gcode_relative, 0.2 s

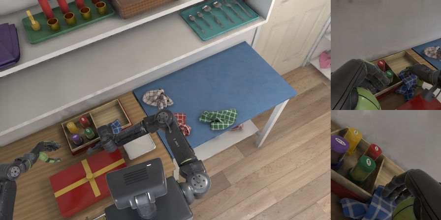R 563 57 877, 22 0 -97, 97 2 22, 40, tips 15 20 125, 21 74 126, 4 75 125, -12 75 122, -27 77 109. L 454 263 1096, -12 -63 -77, -98 19 0, 50, tips 15 -14 124, 21 -79 125, 3 -79 125, -12 -80 122, -28 -82 109. Base. Camera -221 8 2206, 50 -21 -84, -43 -90 -4

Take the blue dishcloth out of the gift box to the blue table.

T1 G91 G1 X1.3 Y-0.5 Z-4.7 A-0.1 B0.2 C0.0 S39.5
T2 G91 G1 X0.0 Y0.0 Z0.0 A0.0 B0.0 C0.0 S49.8
